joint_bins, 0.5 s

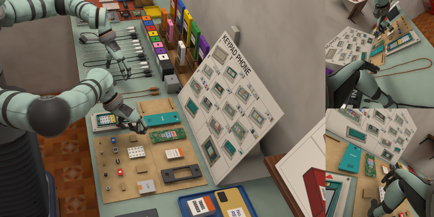R joints 116 75 -104 123 -149 95 -93, 547 -254 45, 3 1 -100, 80 -60 1, 32, tips 13 9 91, 13 70 92, 5 36 62. L joints 84 51 -52 108 96 -80 40, 546 36 72, 0 0 -100, -57 82 0, 81, tips 13 10 103, 18 -89 104, 3 -90 105. Torso joints 125. Base. Camera 396 -1106 922, 21 71 -67, 97 -25 4

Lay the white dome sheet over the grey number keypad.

112 177 132 133 146 41 65 101 128 128 128 128 128 128 128 128 128 128 128 128 128 128 128 128 255 128 128 128 128 128 128 128 128 128 128 128 128 128
